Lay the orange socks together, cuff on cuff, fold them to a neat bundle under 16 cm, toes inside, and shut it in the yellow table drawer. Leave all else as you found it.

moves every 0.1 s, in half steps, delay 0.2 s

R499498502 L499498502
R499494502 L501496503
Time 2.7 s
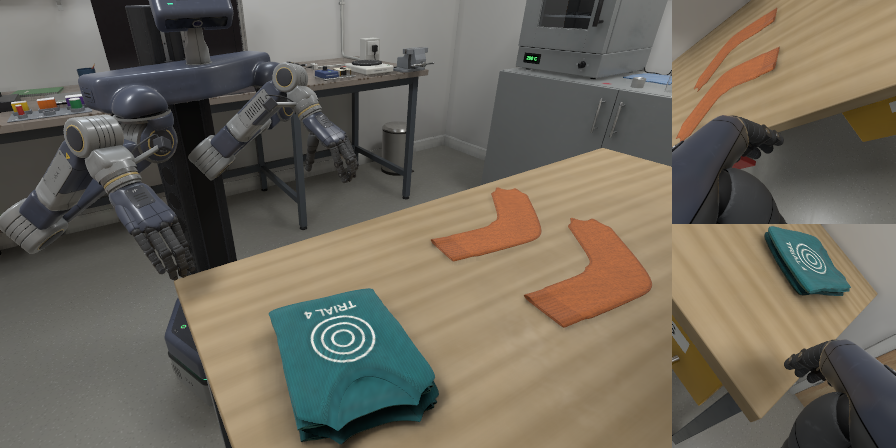C530 R416602402499600500579500438096t515488623i521606624m504606625r487607622l472604602e337600431 L487595480500600501422500562096t515512623i521394624m504394625r487393622l472396602e411593505

R501486503e500490500 L501488503e500490500
R501476503e499478502 L501476503e499478502
R499466502e499468502 L498466504e499466502
R498456504e500460500 L498458504e500460500
R499446502e502452496 L499448502e502452496
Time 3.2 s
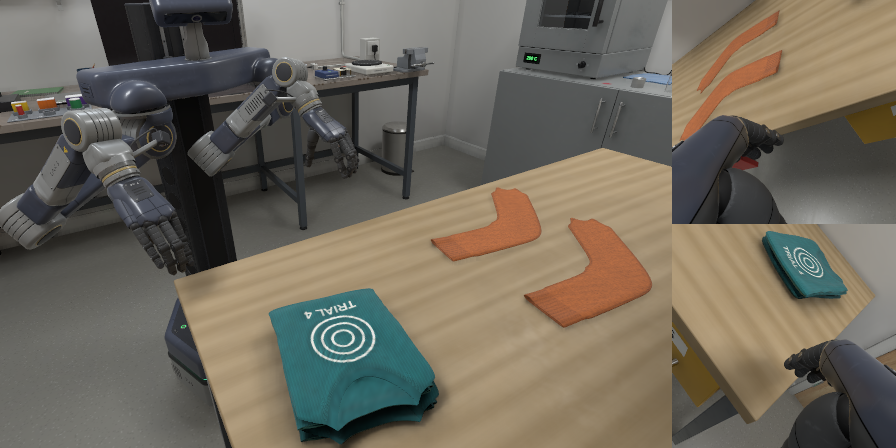C530 R416598402499600500579500438096t515488623i521606624m504606625r487607622l472604602e337595431 L487590480500600501422500562096t515512623i521394624m504394625r487393622l472396602e411588505

R501444503e503450495 L501446503e502450496
R501452503e501456498 L501452503e501454498
R500458504e499458502 L501458503e500458500
R498458504e499460502 L499458502e499460502
R499454502e500456500 L498454504e500456500
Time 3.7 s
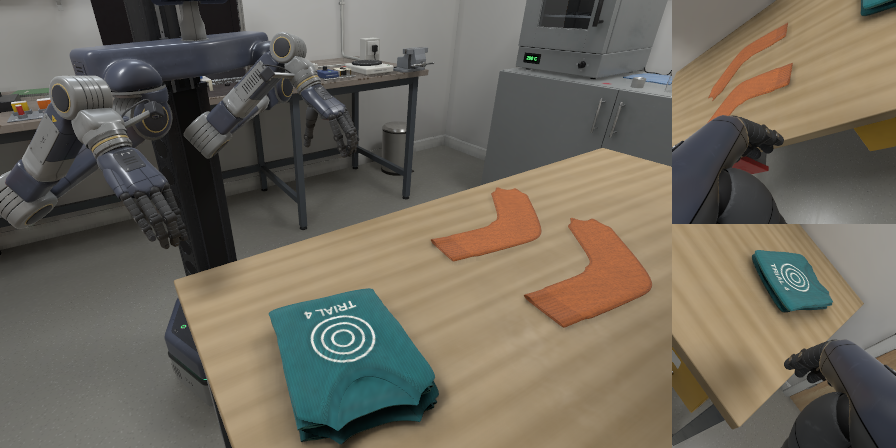C530 R416584402499600500579500438096t515488623i521606624m504606625r487607622l472604602e337582430 L487577480500600501422500562096t515512623i521394624m504394625r487393622l472396602e411575504

R501452503e501456498 L498454504e500456500
R501458503e500460500 L501458503e500460500
R500460504e499462502 L501460503e500460500
R498458504e499460502 L501460503e500460500
R499458502e499460502 L498458504e499460502
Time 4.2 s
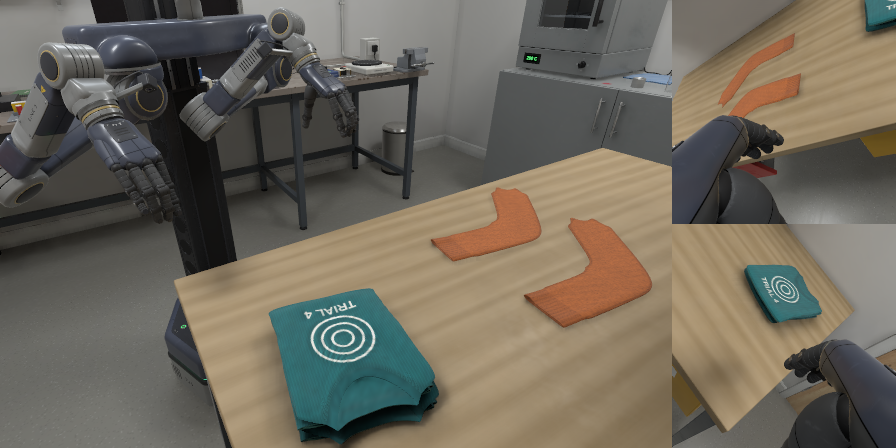C530 R416574402499600500579500438096t515488623i521606624m504606625r487607622l472604602e337573430 L487566480500600501422500562096t515512623i521394624m504394625r487393622l472396602e411566504

R499454502e500458500 L498454504e500458500
R501454503e500458500 L499456502e500458500
R501454503e500458500 L501456503e500456500
R500456504e500458500 L501458503e500456500
R500462504e499464502 L500462504e499462502
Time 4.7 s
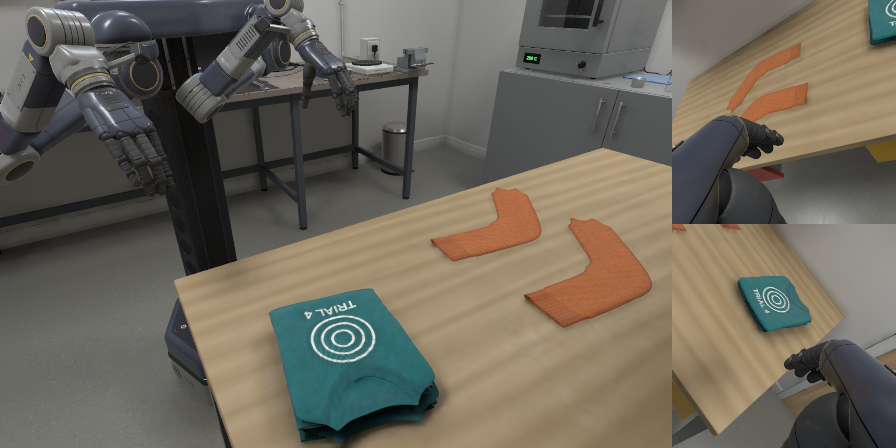C530 R416561402499600500579500438096t515488623i521606624m504606625r487607622l472604602e337559430 L487553480500600501422500562096t515512623i521394624m504394625r487393622l472396602e411552504

R499472502e498470508 L498472504e497470505
R499482502 L499482502e498482504
hold
L501498503
hold
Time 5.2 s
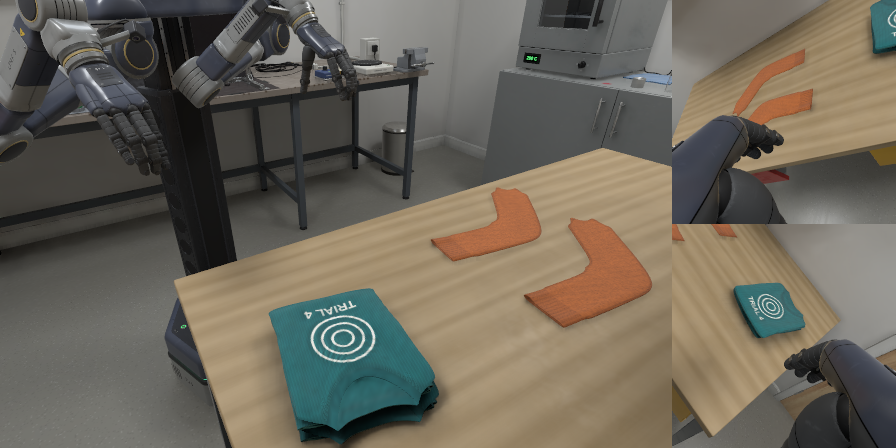C530 R416555402499600500579500438096t515488623i521606624m504606625r487607622l472604602e337552431 L487547480500600501422500562096t515512623i521394624m504394625r487393622l472396602e411545505

hold
hold
R501502507498496499500t500506501i500494501m500493500r500493500l500495503 L505502507496502495500t500494501i500506501m500507500r500507500l500505503
R502508510498490499500t500512501i500488501m500488500r500488500l500491505 L516506513491504491500t500489501i500512501m500512500r500512500l500509505
R502516517499482497500t500512501i500487501m500488500r500488500l500491504 L529512518485506485500t500488501i500513501m500512500r500512500l500509504
R504524522499474497500t500513500i500488500m500488500r500488500l501490504 L540518523479506480500t500487500i500512500m500512500r500512500l501510504
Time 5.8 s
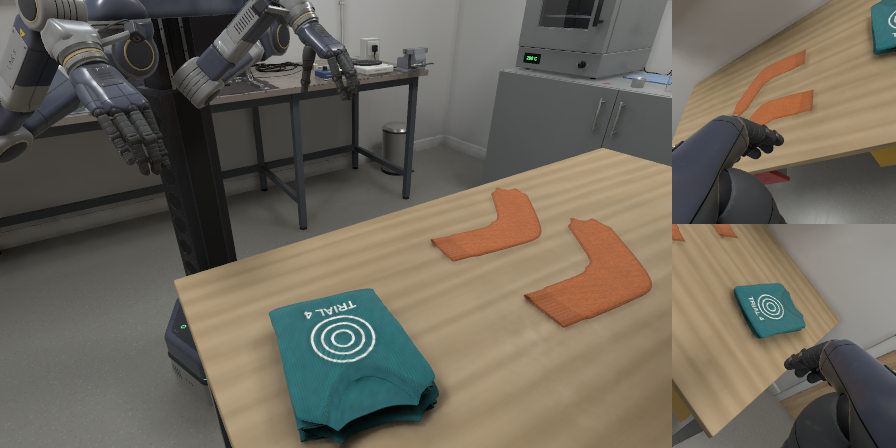C530 R416555403500600499580500440096t515491624i521602625m504603625r488603622l472602604e337554432 L488548480502600499422503563096t515509624i521398625m504397625r488397622l472398604e411547505

R507528526499468497500t500512500i500489500m500488500r500488500l501492503 L547522527476508476500t500488500i500511500m500512500r500512500l501508503
R507530526500466496500t500512500i500489500m500488500r500488500l500487502 L549524528475508474500t500488500i500511500m500512500r500512500l500513502
R506530528498466495500t500513500i500489500m500488500r500488500l500486501 L550524529475508474500t500487500i500511500m500512500r500512500l500514501e515554524
R506532528498468495500t500511500i500488500m500488500r500488500l500489500 L550524529475508475500t500489500i500511500m500512500r500512500l500511500e519556524
R507532526500468496500t500510500i500489500m500488500r500489500l500491499 L550524529475510475500t500490500i500511500m500512500r500511500l500509499e526562527
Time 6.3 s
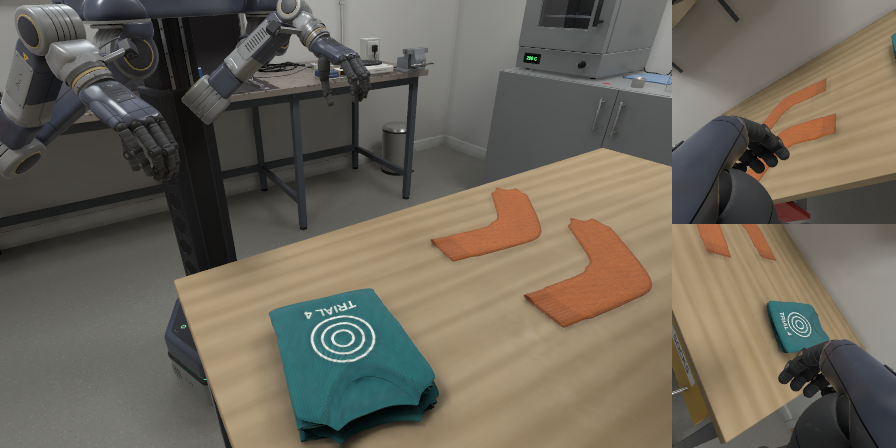C530 R418562408502600499592498461060t515509624i521584626m504585625r488585622l473587609e337561437 L499553485519596481429527565060t515491624i521416626m504415625r488415622l473413609e414558509

R505530525499466497500t500508500i500494500m500495500r500495500l500496500 L549524531477510474500t500492500i500506500m500505500r500505500l500504500
R505530525497466496500t500502500i500496500m500496500r500496500l500496500 L544522537479514480500t500498500i500504500m500504500r500504500l500504500
R507530526500466496500i500499500m500499500e502520517 L538520547485520485500t500497500
R505530525500468496500t500505499i500495499m500497499 L533518562494528495500t500495499i500505499m500503499
R504526522499472497500t500502500i500499500m500499500 L526520570500534500500t500498500i500501500m500501500
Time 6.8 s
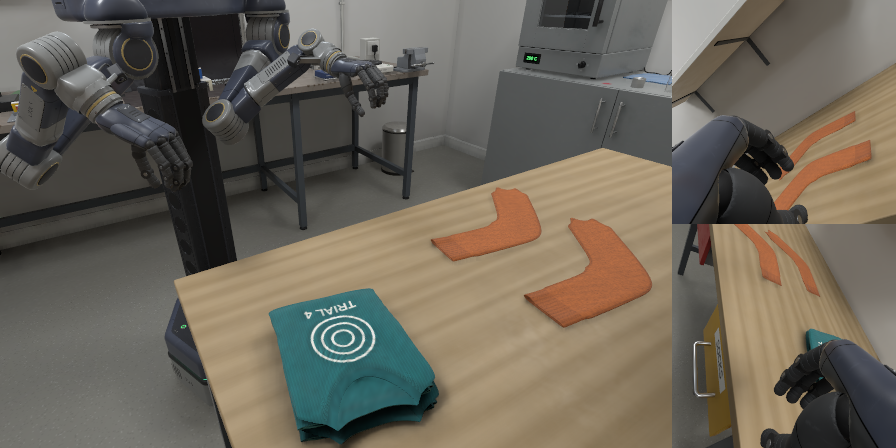C530 R419571414507600499599493492033t515523624i521570626m504571625r488572622l472573609e339570443 L513559492536584459445555563033t515477624i521429626m504429625r488428622l472427609e422574516

R504520518499480497500t500506499i500497499m500498499 L524520576504536502500
R502512513498486499500t500499500i500502500m500500501 L524516576504536502500e642512522
R501504507500494500500 L521510568504532500500i500499500e616548581
R500500504 L516512556504528502500e579570625
R498498504500500500500 L510516550504524505500e555558628
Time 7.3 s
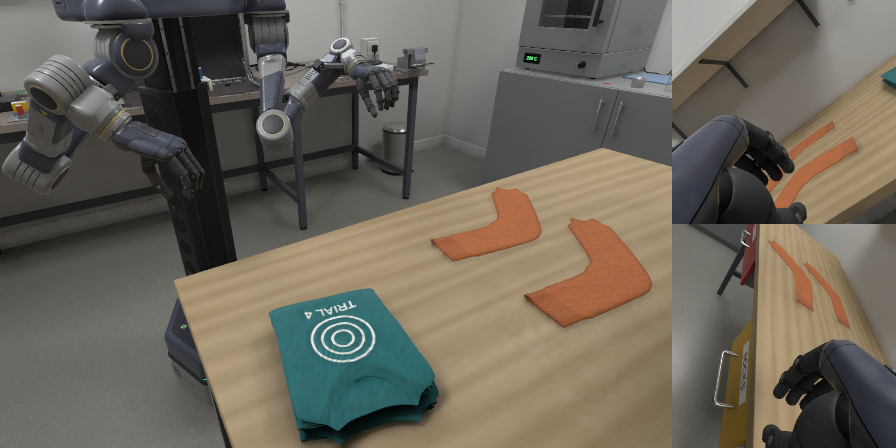C530 R421578419509600501598491515027t515526624i521568625m504569625r488570622l472572609e340574446 L522565511523583449469556576029t515475624i521431626m504431625r488430622l472428609e462584524

Rm500500499 L509512548504522505500e542538614
L508512545504520505500e535524606
L508514545505518503500e528514598
L505514546512516502500e524508596
L498516546520512504500e520502599
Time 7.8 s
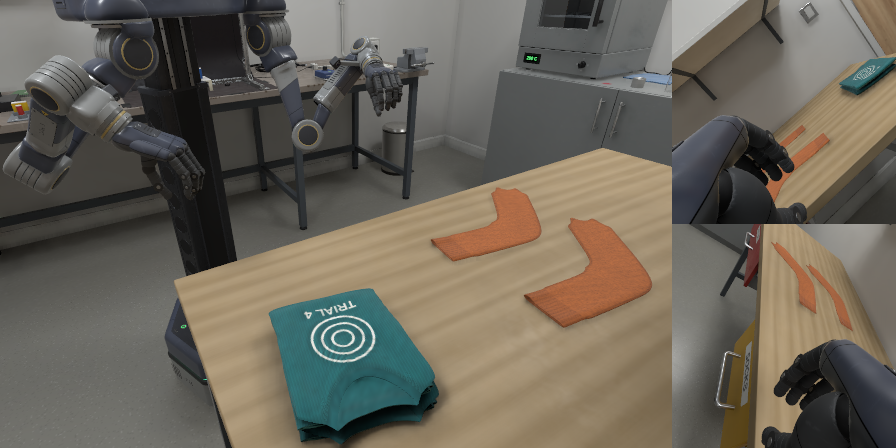C530 R421578419509600501598491515030t515524624i521569625m504569625r488570622l472572609e340574446 L524568523511586450483552584030t515476624i521431625m504431625r488430622l472428609e472593549

L491518547528508503500e515496600
L487518545534504504500e511490599
R499498502 L486520544536502505500e510484593
L485520542534502504500e507480585
L487516534528502503500e505480568
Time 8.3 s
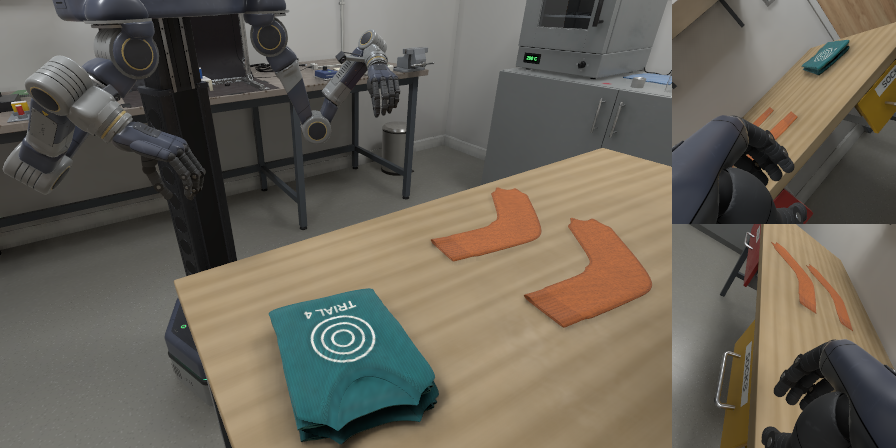C530 R421578419509600501598491515030t515524624i521569625m504569625r488570622l472572609e340574446 L522574537503596472491529595030t515476624i521431625m504431625r488430622l472428609e477592581

L490512524520502501500e504484545
L493506514512502499500e503490524
L496502507504500500500
L498500504502500501500
hold
